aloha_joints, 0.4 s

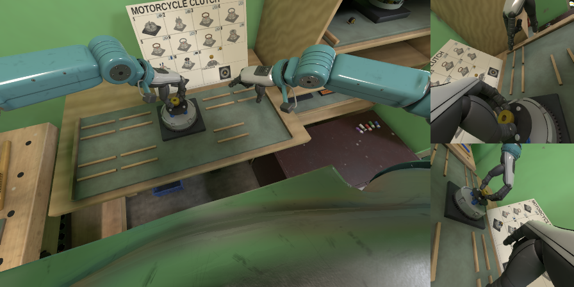R joints 45 69 -54 124 49 -41 11, 469 -232 125, 32 0 -95, 67 70 23, 64, tips 15 -7 124, 15 100 125, 7 44 74. L joints 90 24 -98 93 73 -45 21, 507 -2 119, -1 1 -100, -58 81 1, 22, tips 16 -29 124, 24 -65 125, 7 -67 125. Torso joints 355. Base. Camera 113 -19 531, 44 -14 -89, -29 -96 0
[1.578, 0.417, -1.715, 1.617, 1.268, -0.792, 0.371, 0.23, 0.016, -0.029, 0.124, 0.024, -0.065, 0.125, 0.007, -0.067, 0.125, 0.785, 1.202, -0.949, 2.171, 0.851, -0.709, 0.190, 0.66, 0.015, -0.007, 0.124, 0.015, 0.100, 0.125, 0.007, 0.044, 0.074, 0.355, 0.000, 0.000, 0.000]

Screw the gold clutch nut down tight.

[1.464, 0.320, -1.512, 1.256, 1.844, -1.026, -0.815, 0.07, 0.013, -0.041, 0.121, 0.023, -0.059, 0.123, 0.006, -0.061, 0.123, 0.788, 1.201, -0.949, 2.169, 0.855, -0.711, 0.188, 0.66, 0.015, -0.007, 0.124, 0.015, 0.100, 0.126, 0.007, 0.043, 0.073, 0.354, 0.000, 0.000, 0.000]
